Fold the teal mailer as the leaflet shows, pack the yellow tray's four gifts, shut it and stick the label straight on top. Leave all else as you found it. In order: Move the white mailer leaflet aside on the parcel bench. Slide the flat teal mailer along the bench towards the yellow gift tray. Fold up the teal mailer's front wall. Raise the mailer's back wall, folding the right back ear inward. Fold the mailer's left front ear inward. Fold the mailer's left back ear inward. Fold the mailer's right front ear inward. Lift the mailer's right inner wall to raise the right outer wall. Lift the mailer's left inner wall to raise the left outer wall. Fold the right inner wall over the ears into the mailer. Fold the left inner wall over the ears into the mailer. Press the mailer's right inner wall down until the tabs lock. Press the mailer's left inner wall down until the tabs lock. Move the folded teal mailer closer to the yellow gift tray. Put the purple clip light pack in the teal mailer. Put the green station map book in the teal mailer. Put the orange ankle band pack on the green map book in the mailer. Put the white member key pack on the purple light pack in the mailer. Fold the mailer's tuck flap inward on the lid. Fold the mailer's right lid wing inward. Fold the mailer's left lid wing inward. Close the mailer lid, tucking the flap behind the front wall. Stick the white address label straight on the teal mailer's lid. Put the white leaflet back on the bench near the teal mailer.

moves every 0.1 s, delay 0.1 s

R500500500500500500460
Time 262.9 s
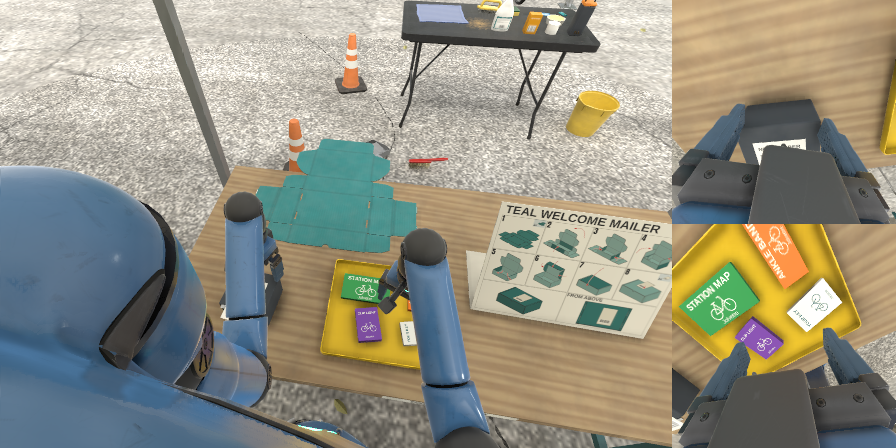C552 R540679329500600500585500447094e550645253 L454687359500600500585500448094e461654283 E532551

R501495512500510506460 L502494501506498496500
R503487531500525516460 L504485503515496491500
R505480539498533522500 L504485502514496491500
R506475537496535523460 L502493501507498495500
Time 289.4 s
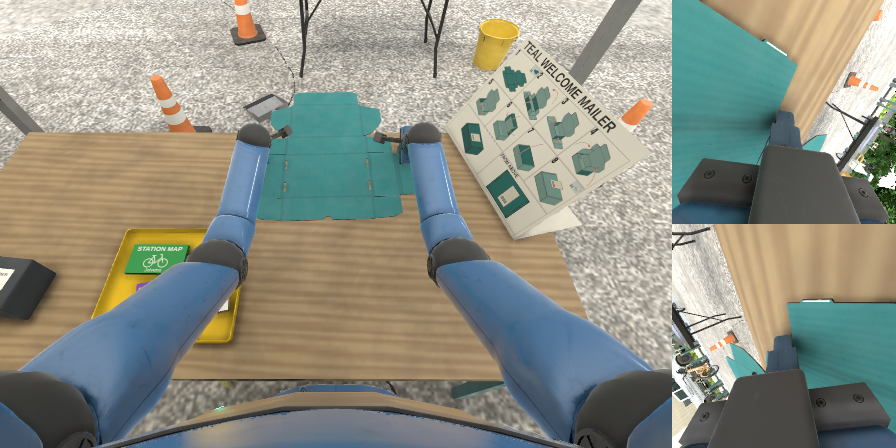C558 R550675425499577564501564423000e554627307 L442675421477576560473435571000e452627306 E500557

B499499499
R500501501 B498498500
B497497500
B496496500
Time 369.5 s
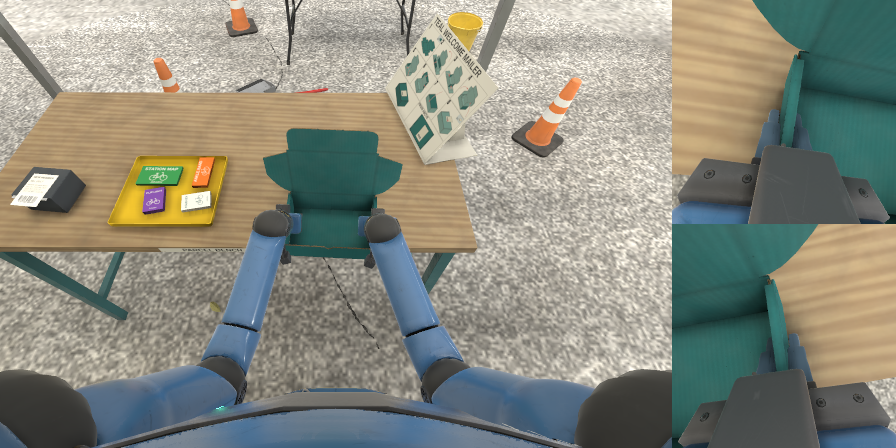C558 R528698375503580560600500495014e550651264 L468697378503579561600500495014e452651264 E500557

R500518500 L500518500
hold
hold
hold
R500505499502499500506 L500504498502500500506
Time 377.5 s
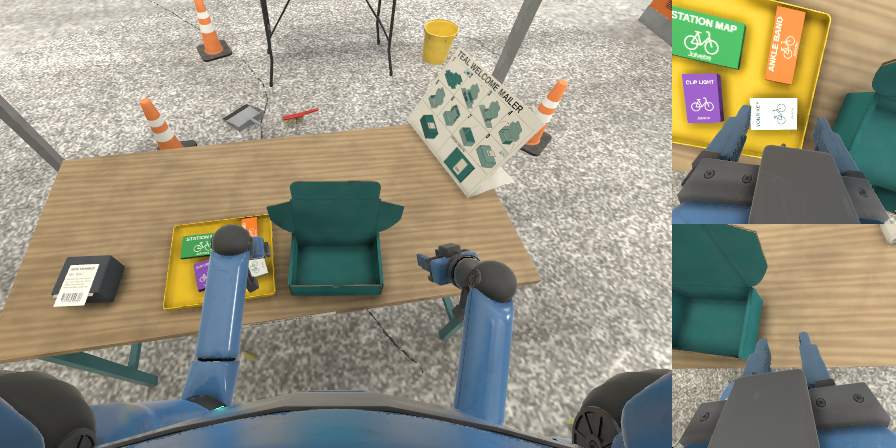C558 R559677336479577561595502530038e553652226 L441699348490594533598503520080e448653248 E500557

R509496495 L442515489484490495500
L442515490484490493500
R500500501500500500500 L445514491485491493500
L465508493491494496500
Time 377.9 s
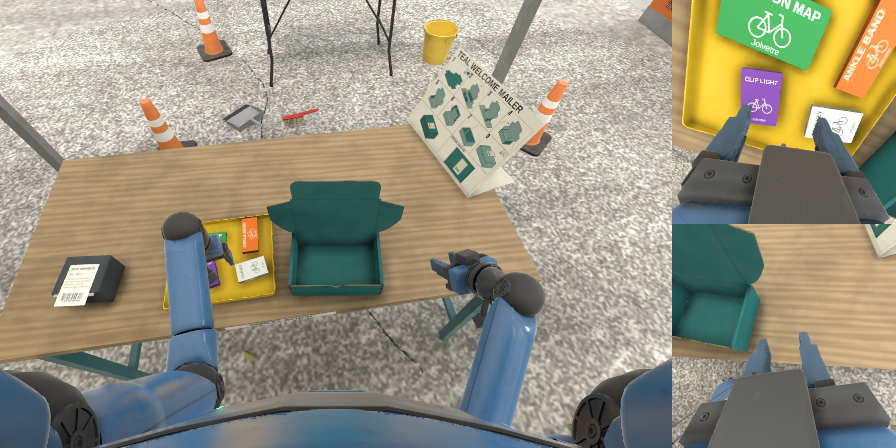C558 R564674333477574563594500535038e549652224 L415706343497600509594500534080e443652260 E500557

L488502497497498499500
hold
hold
hold
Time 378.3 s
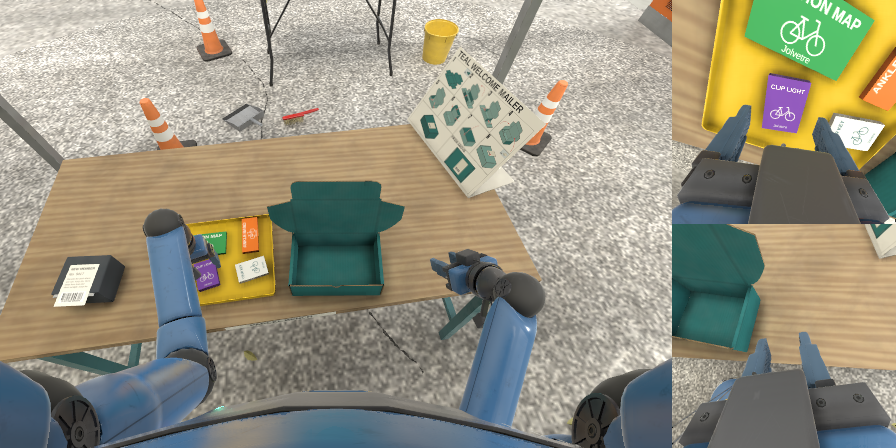C558 R564674333476574563594500535038e549652224 L410707342499600503593500537080e439650265 E500557

hold
hold
R500500500 L499501501
R501500499
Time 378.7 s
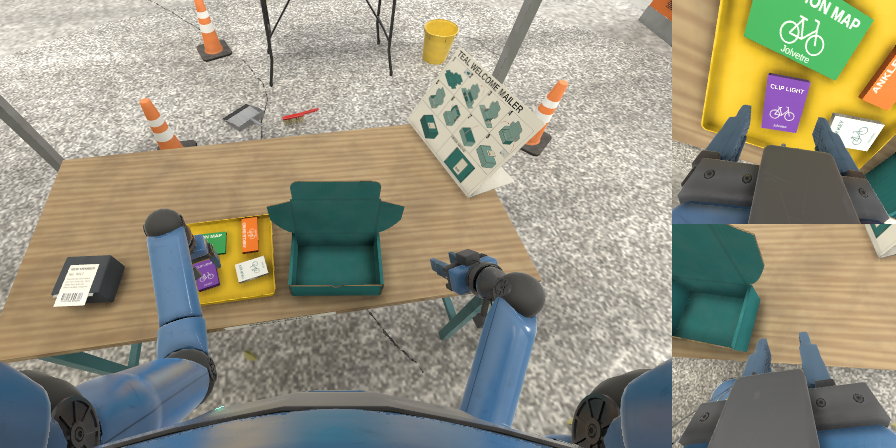C558 R564674333477574563594500535038e549652224 L410707342499600503593500537080e439650265 E500557

L500499500
hold
hold
L500514501
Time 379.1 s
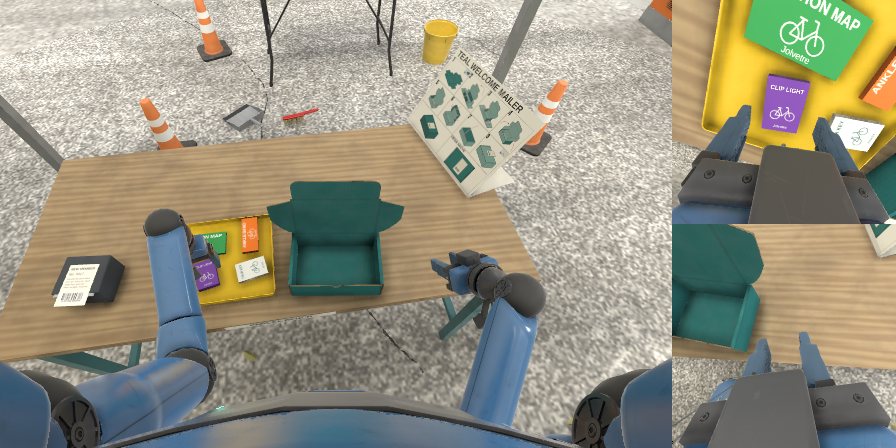C558 R564674333476574563594500535038e549652224 L409707342499600503593500537080e439650265 E500557

L499527501
L499526500
L500518500500500500495
L500510500
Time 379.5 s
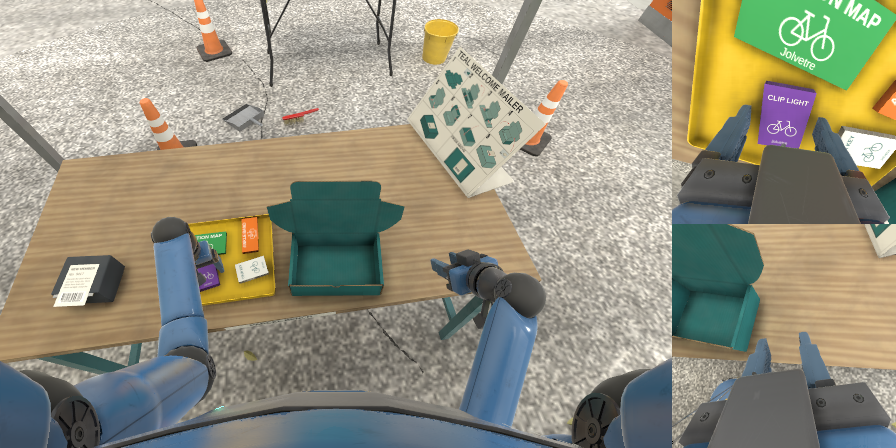C558 R564674333477574563594500535038e549652224 L409717342499600503593500537080e439650266 E500557

L500504500
L500501500500500500495
hold
L500499500500500500495
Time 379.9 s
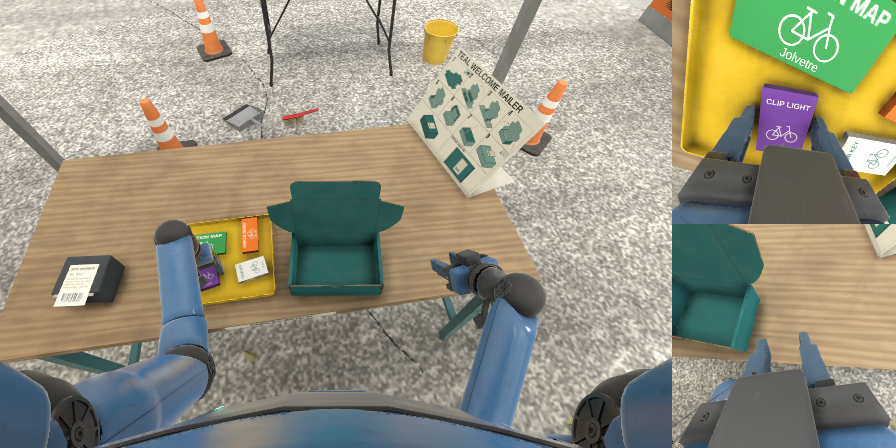C558 R564674333476574563594500535038e549652224 L409719342499600503593500537071e438650267 E500557

hold
L500500500500500500495
hold
L500499500500500500495
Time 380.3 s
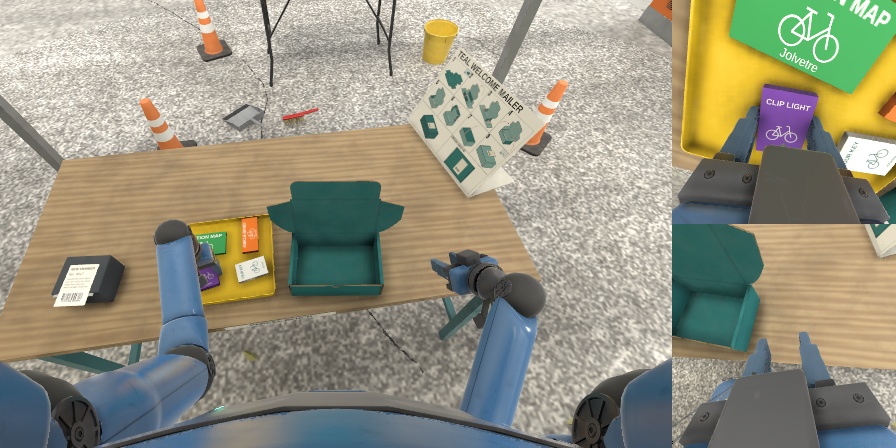C558 R564674333477574563594500535038e549652224 L409719342499600503593500537061e439650267 E500557

hold
L500500500500500500495
L502497500
L513479501501502500500
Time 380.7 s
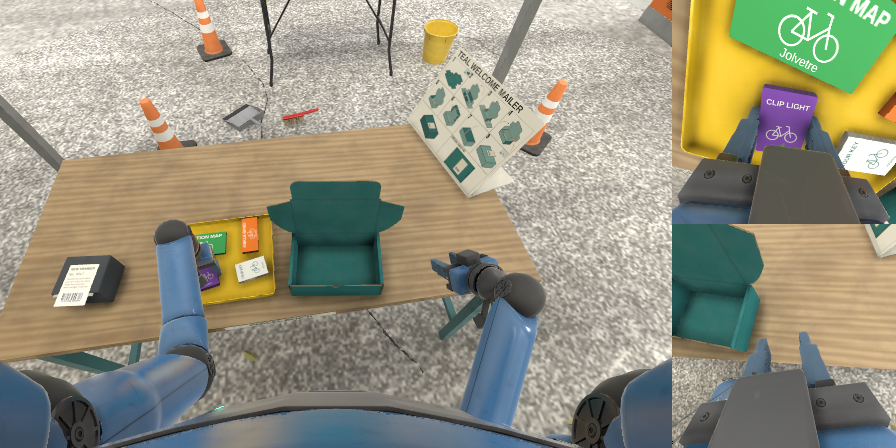C558 R564674333477574563594500535038e549652224 L409719342499600503593500537057e439650267 E500557

L527462503501505500500
L543464506501508500505
L556473509501510500500
L564480509501510501500
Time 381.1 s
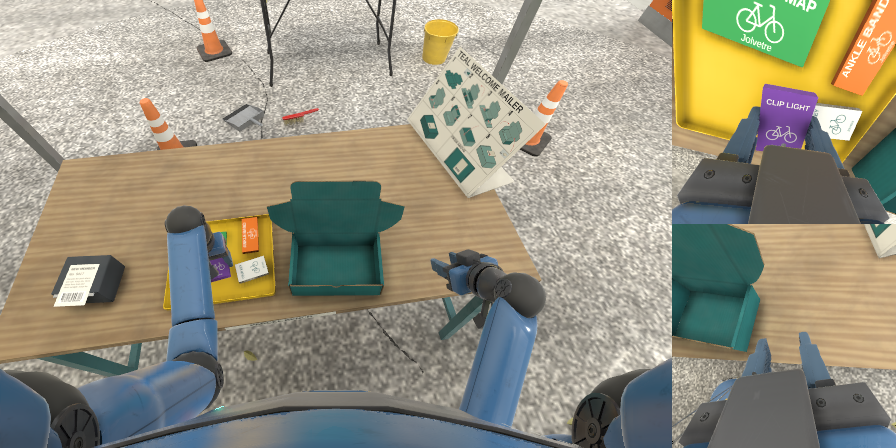C558 R564674333477574563594500535038e549652224 L424705345499600505596500528056e442651264 E500557

L567484508501510502500
L569486506500509501500
L569486503499508500500
L569488501499507499500
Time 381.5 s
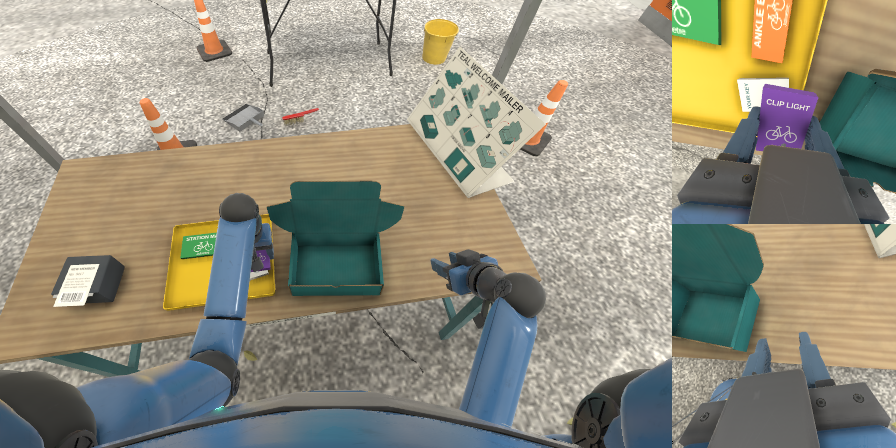C558 R564674333477574563594500535038e549652224 L453698348497600506599502514056e449651265 E500557

L568492500498507498500
L562499501498507498500
L552508502499506498500
L536521501
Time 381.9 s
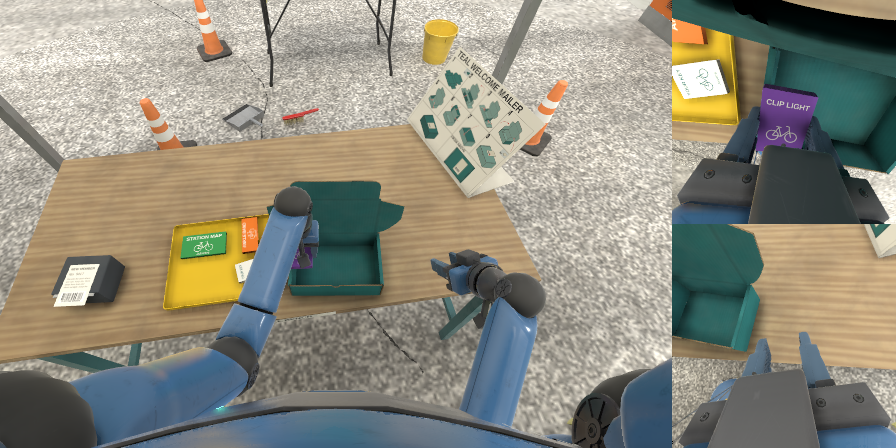C558 R564674333477574563594500535038e549652224 L482696348499600504600501504056e457649270 E500557

L519531501500502499500
L508536500500501499500
L502535500
L500530500
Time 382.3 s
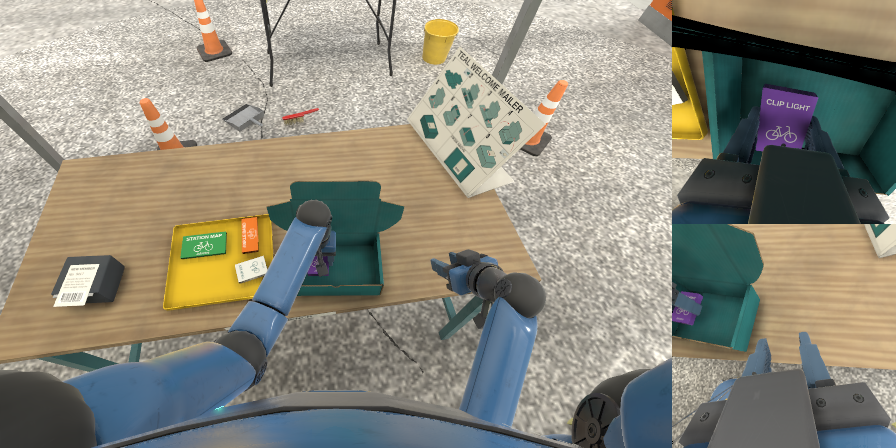C558 R564674333477574563594500535038e549652224 L490710348500600503600500501056e460647272 E500557

L500523500500500500514
L500513500
L500505500
hold
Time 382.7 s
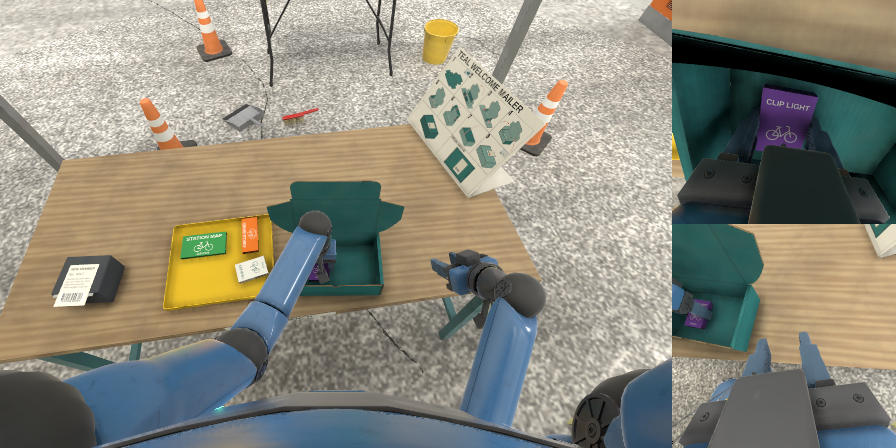C558 R564674333477574563594500535038e549652224 L490719349500600503600500501056e461647273 E500557

L499500500
hold
hold
hold
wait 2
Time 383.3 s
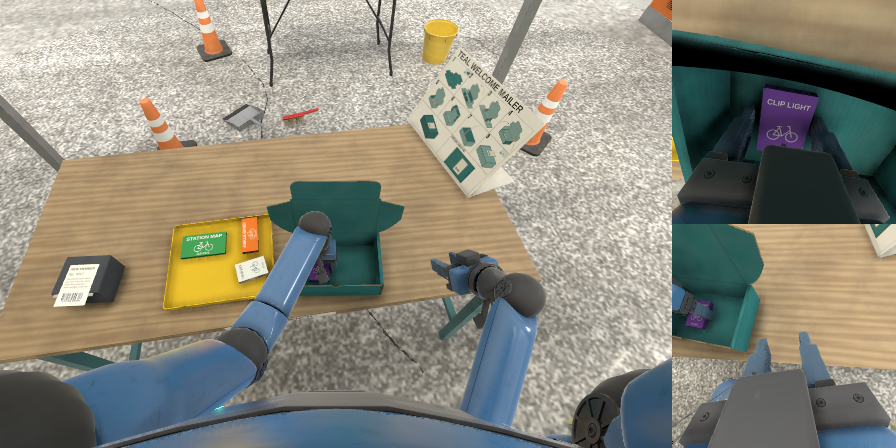C558 R564674333476574563594500535038e549652224 L489719349500600503600500501070e461647273 E500557

hold
L500499498
hold
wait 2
L500478498
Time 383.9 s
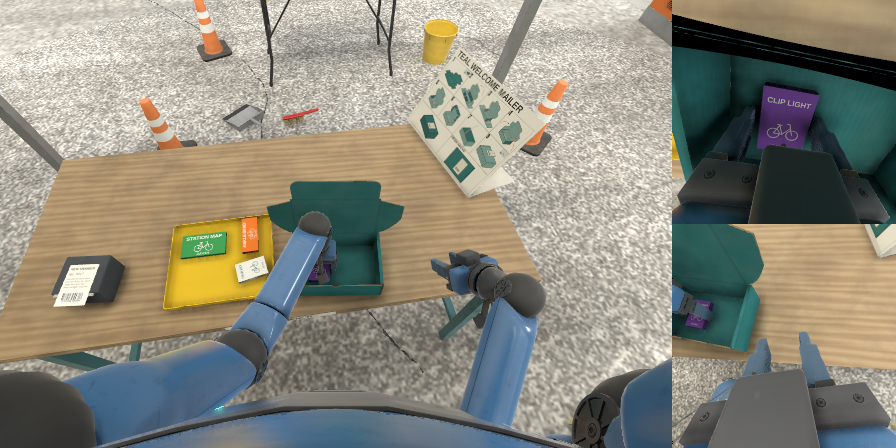C558 R564674333476574563594500535038e549652224 L490719348500600503600500501070e461647273 E500557

L500456495
L499451494
L496456494500501500500
L489467497501505500500
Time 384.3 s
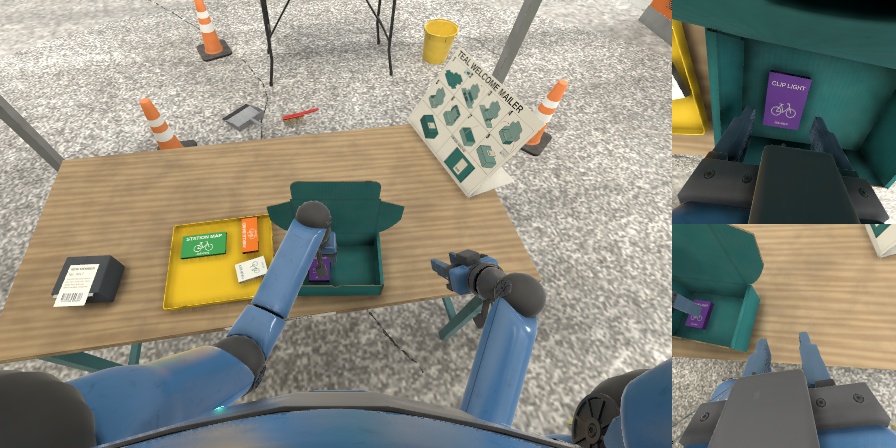C558 R564674333476574563594500535038e549652224 L489704347500600503600500501070e460648270 E500557

L478480501502510500523
L462492506504516500500
L449500509506522499500
L442504511506526500500
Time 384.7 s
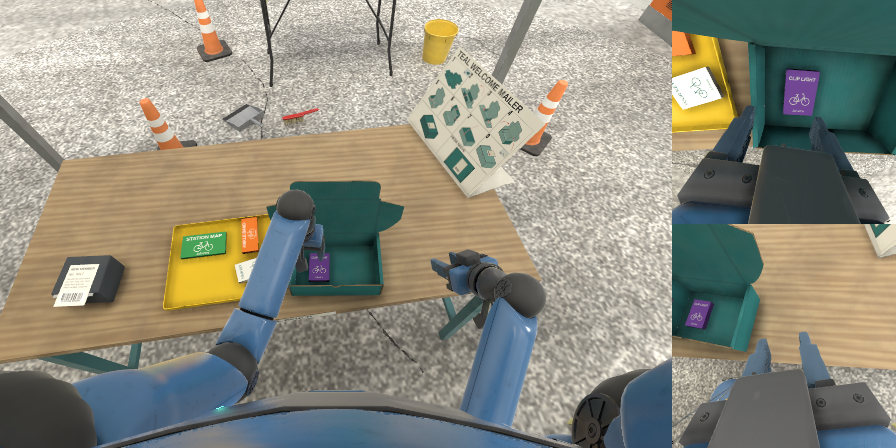C558 R564675333476574563594500535038e549652224 L479694347501600507599500486077e456650267 E500557

L438505512505527501500
L437506513503526501500
L438507514501526501500
L438508516499527502500
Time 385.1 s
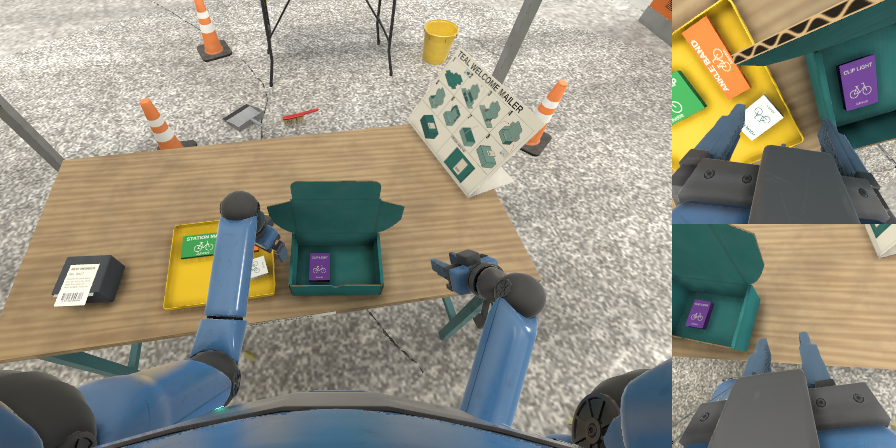C558 R564674333476574563594500535038e549652224 L452696352506599513586502448093e449650266 E500557

L439509517498527503500
L439511518497529504500
L439512520496532504500
L440515519497534504500
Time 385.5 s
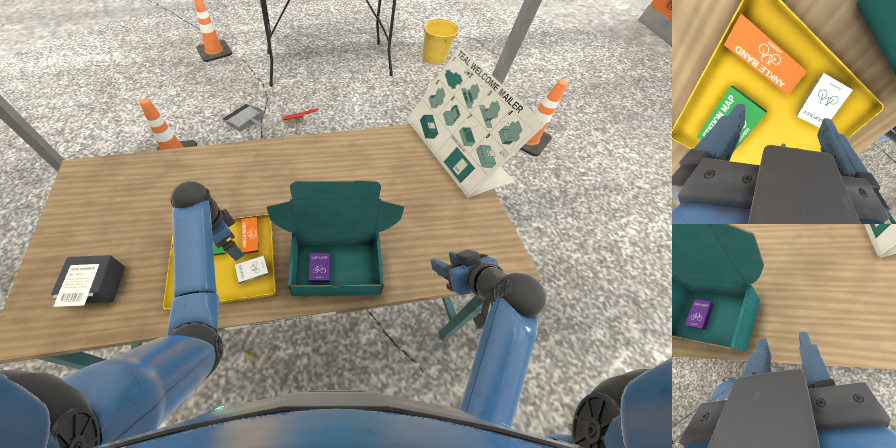C558 R564674333476574563594500535038e549652224 L425701359507599507556502417093e439646277 E500557

L444516517498533504500
L466510510499521503500
hold
hold
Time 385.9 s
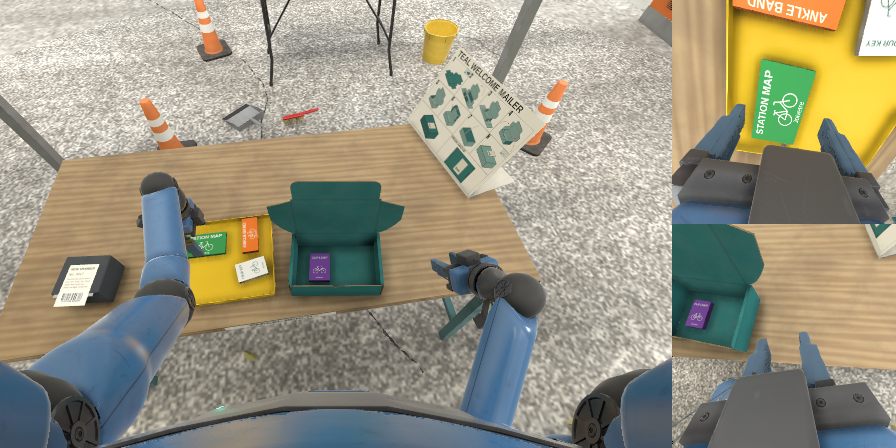C558 R564674333477574563594500535038e549652224 L403707365505600500516500401093e429636291 E500557

L502499500500500501500
hold
hold
hold
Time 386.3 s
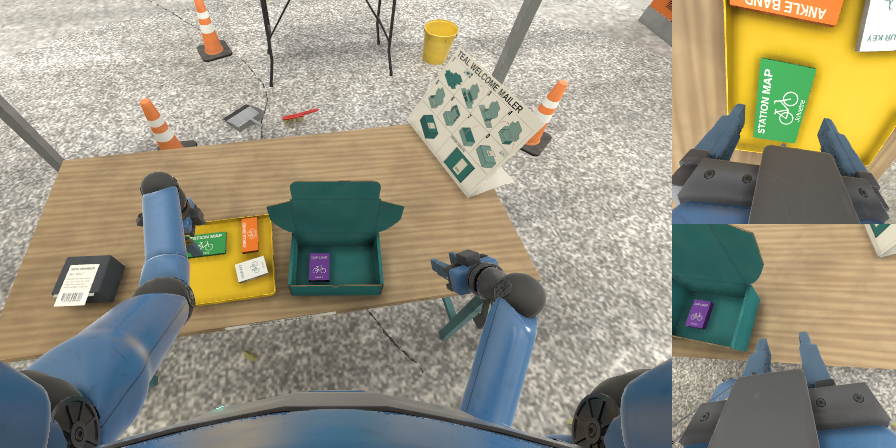C558 R564674333476574563594500535038e549652224 L402707366504600500515500401093e428636292 E500557

hold
hold
L500500500
hold
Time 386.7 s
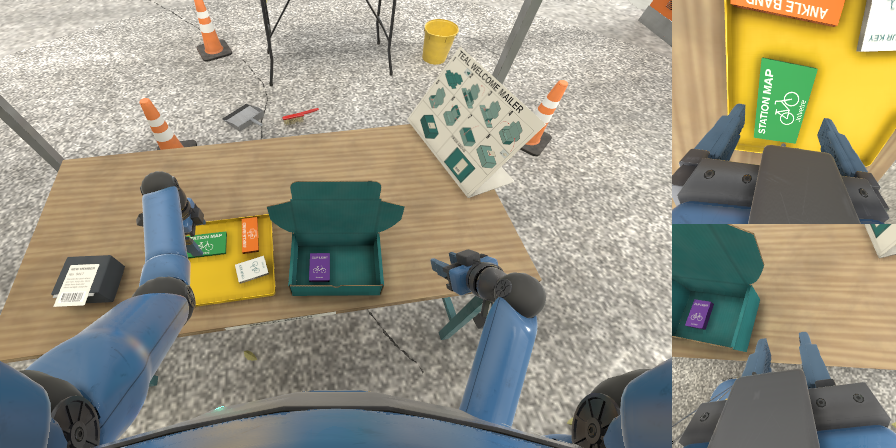C558 R564674333477574563594500535038e549652224 L403707366504600500515500401093e429636292 E500557

hold
L500514502
L500527503
L500526502
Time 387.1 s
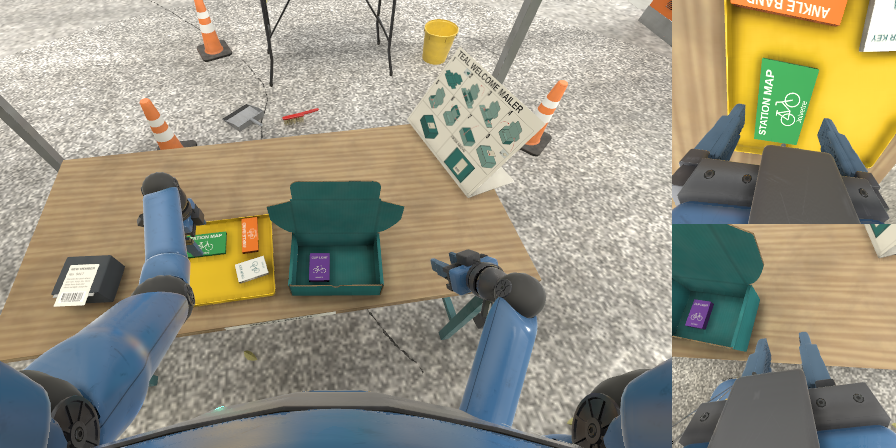C558 R564674333476574563594500535038e549652224 L402710366504600500515500401093e428635293 E500557

L500518501501500500495
L500510500
L500504499
hold
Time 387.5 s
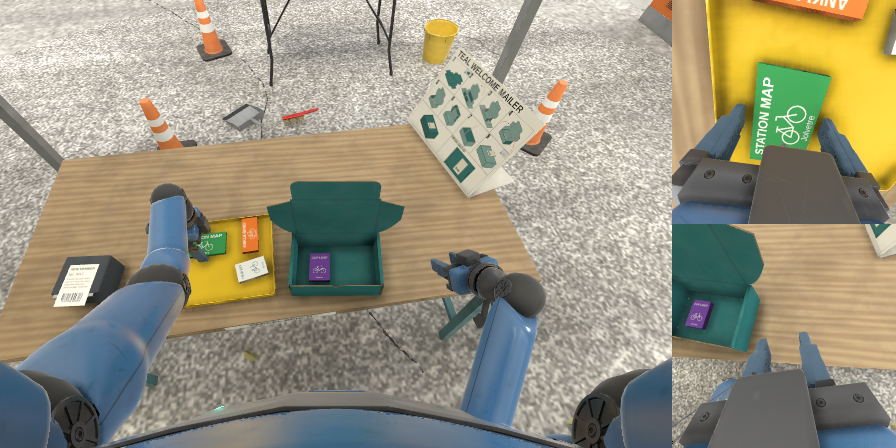C558 R564674333477574563594500535038e549652224 L402719367504600501515500401093e427632296 E500557

L500500500500500500495
hold
L500499500499500500495
hold
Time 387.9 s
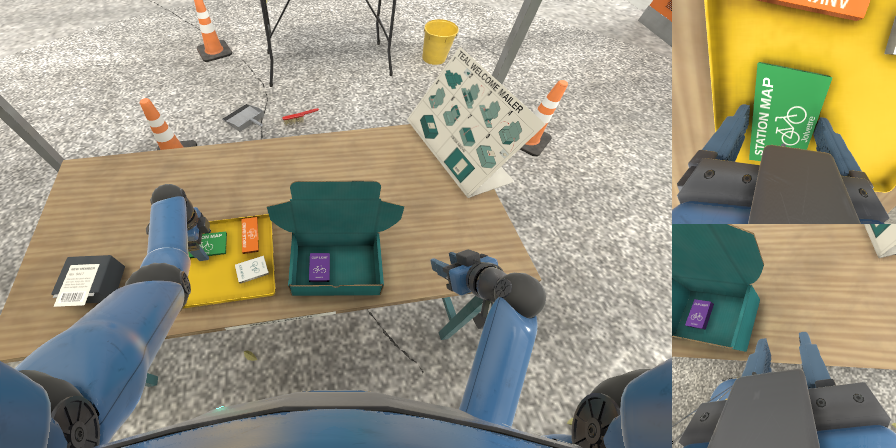C558 R564674333476574563594500535038e549652224 L402719367504600501515500401083e427632297 E500557

L500500500500500500495
hold
L500500500500500500495
hold
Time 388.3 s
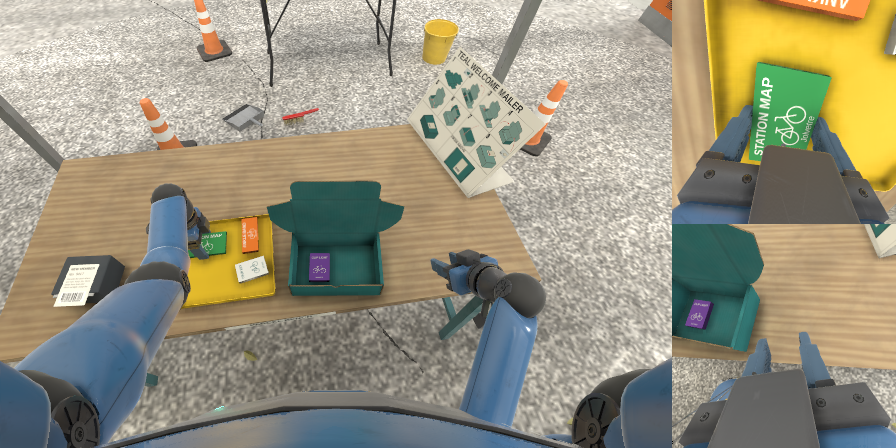C558 R564674333476574563594500535038e549652224 L402719367504600500515500401075e427631297 E500557

L502497499
L508485496501496500500
L515473492501492500500
L521467488500489500500
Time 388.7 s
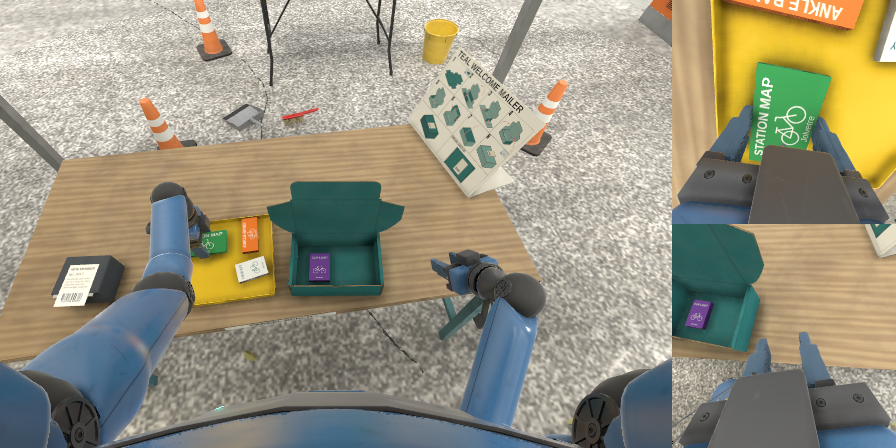C558 R564675333477574563594500535038e549651224 L405714365504600501519500402074e429634293 E500557

L535468482500481499500
L551473476501473497500
L560479473501469497500
L564482473501467496500
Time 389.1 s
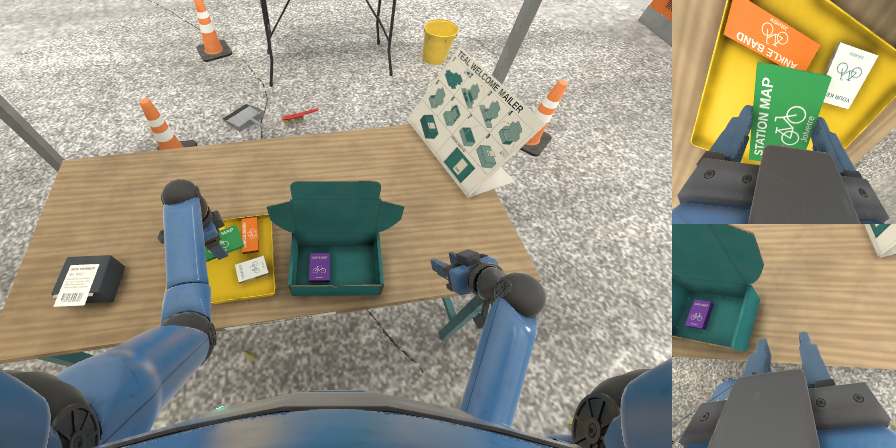C558 R564674333477574563594500535038e549652224 L423701357505600504550501413074e438645279 E500557

L567486474501468496500
L568489476501470496500
L569492481500473497500
L571494487498476498500
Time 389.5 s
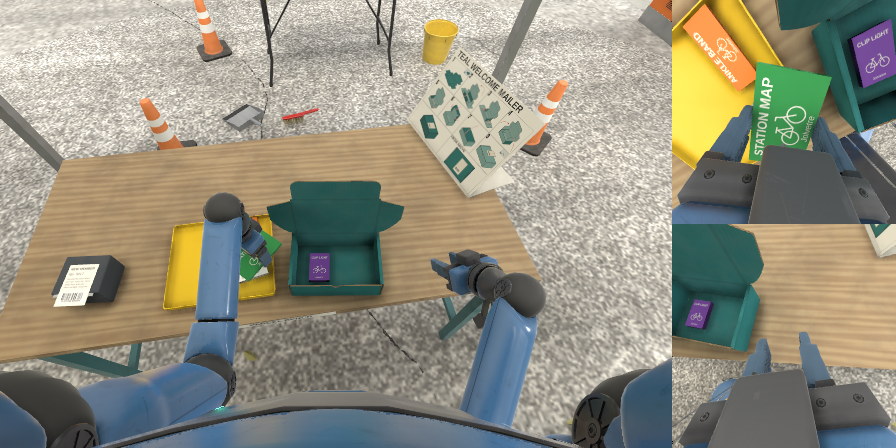C558 R564674333477574563594500535038e549652224 L452696347506599509584500446074e448651264 E500557

L572496493497477499500
L572497499497479500500
L572498504497481500500
L570500507497482501500
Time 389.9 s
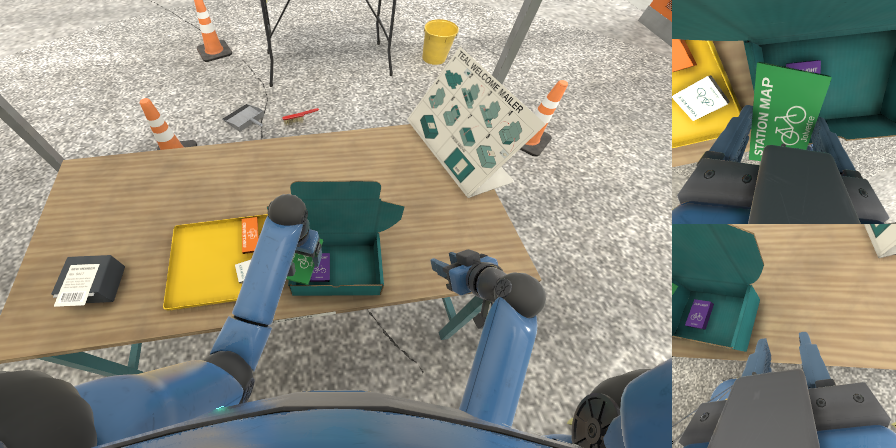C558 R564674333477574563594500535038e549652224 L484694344503600507597499477074e455650264 E500557

L564505508498484501500
L556510509498487500500
L538520507499492500500
L522530504500495500500
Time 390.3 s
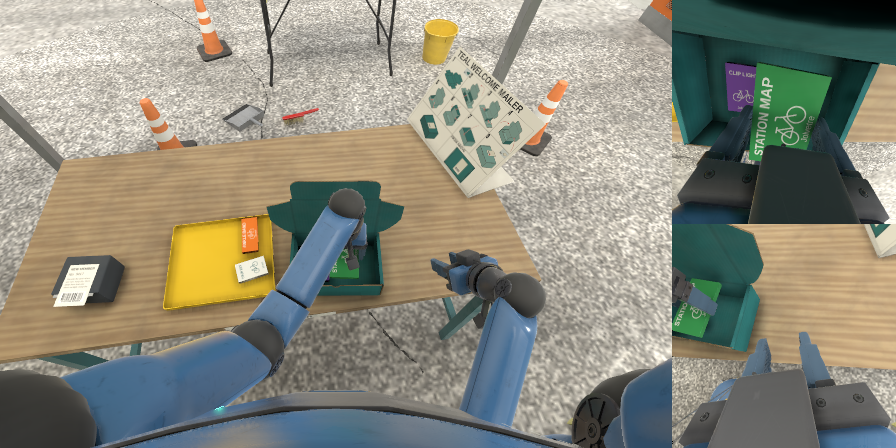C558 R564674333477574563594500535038e549652224 L509698348500600504600500498074e468645276 E500557

L510535502
L503536501
L500531500
L500524499500500500513
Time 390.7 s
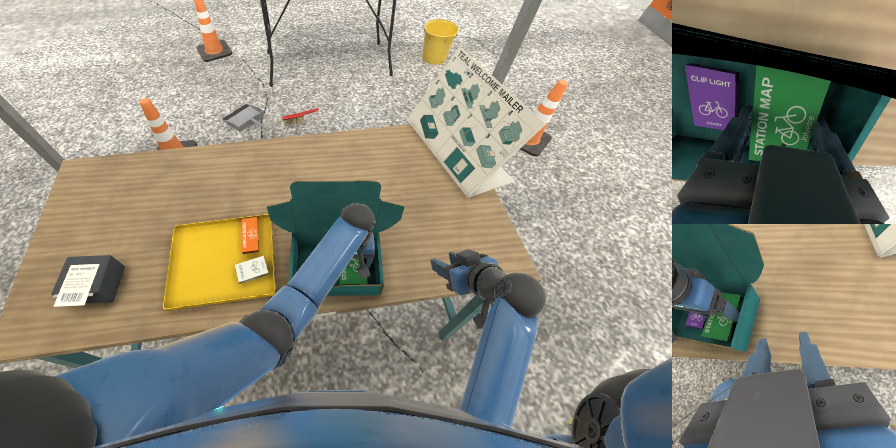C558 R564674333477574563594500535038e549652224 L513713349500600503600500501074e472642279 E500557

L500514500
L501505500
L500501500
hold
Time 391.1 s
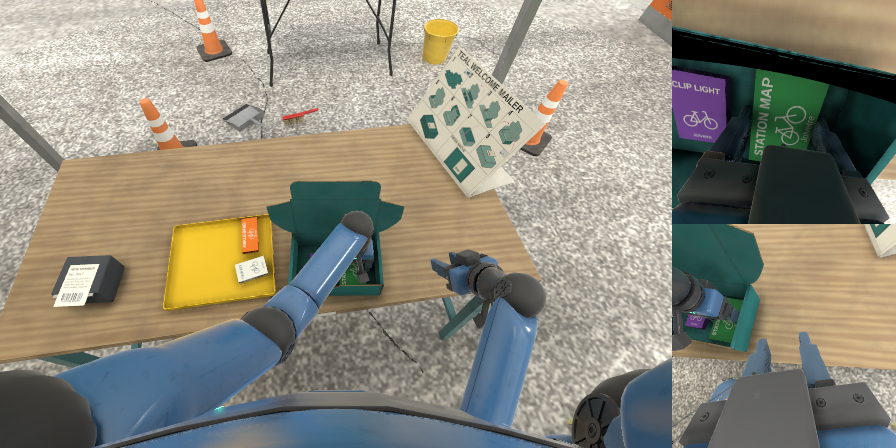C558 R564674333476574563594500535038e549652224 L513719349500600503600500501079e473641281 E500557

hold
hold
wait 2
L500477497
L500455495
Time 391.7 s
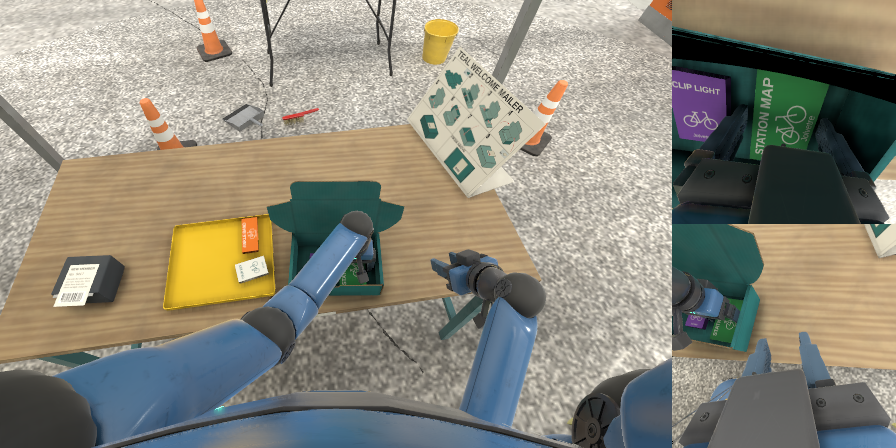C558 R564674333476574563594500535038e549652224 L513719349500600503600500501087e473641281 E500557

L499451494
L495456495500500499500
L485467499501500498500
L473480503503500498495
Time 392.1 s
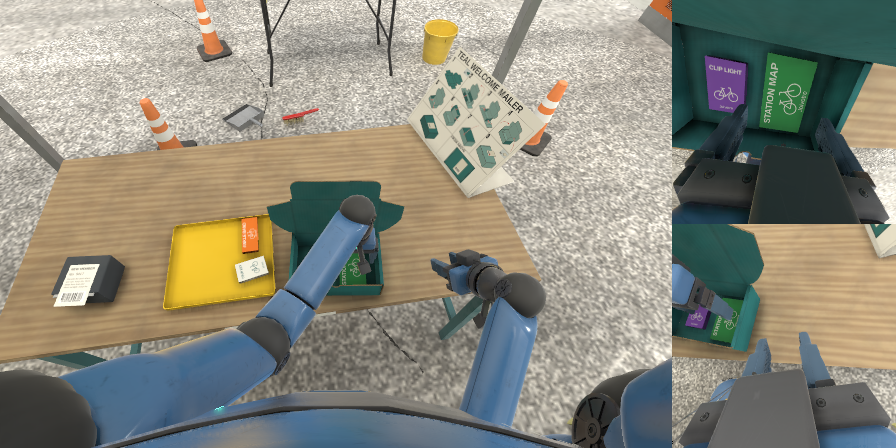C558 R564674333476574563594500535038e549652224 L513699347501600504600499501087e470644277 E500557

L458491507505500496500
L446498510506500494500
L439501509507500493495
L436502507507500494500
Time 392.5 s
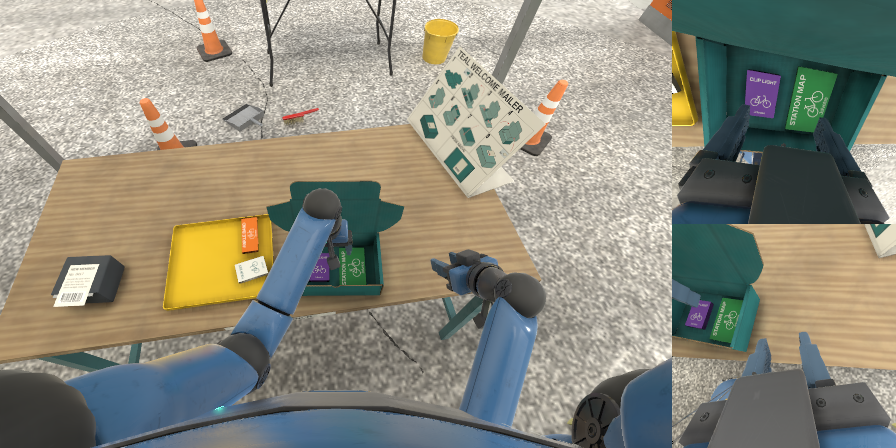C558 R564675333476574563594500535038e549652224 L495693350507599511600492501082e460648270 E500557

L436504505505500496495
L436506505
L437509508498498502496
L439513512494496505500
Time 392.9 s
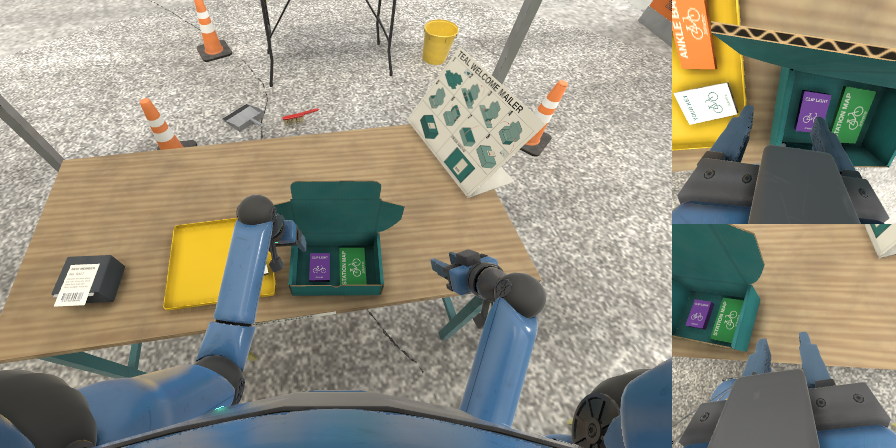C558 R564674333476574563594500535038e549652224 L466695352515597519599485500074e451651263 E500557

L445517522492494507500
L453519532492493507500
L468516538493493506500
L481513541495494506500
